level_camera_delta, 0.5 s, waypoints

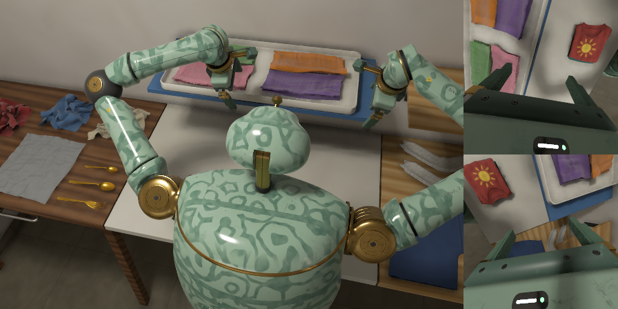R 340 765 847, -8 91 40, 29 -37 88, 108. L -22 766 942, 27 91 33, -15 37 -92, 109. Base. Camera 1217, -3 74 67, 100 4 0

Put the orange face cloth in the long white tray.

R509518447498500503500 L469516456497501498500 B500500500
